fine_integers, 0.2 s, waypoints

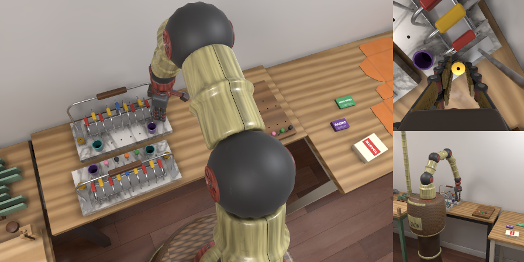R 636 10 33, 5 2 -100, 88 -47 4, 24. Base. Camera 85 142 1005, 40 -22 -89, -30 -95 10
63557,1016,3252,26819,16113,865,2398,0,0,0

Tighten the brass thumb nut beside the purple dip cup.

63489,980,3184,25279,18370,856,3898,14,-6,1
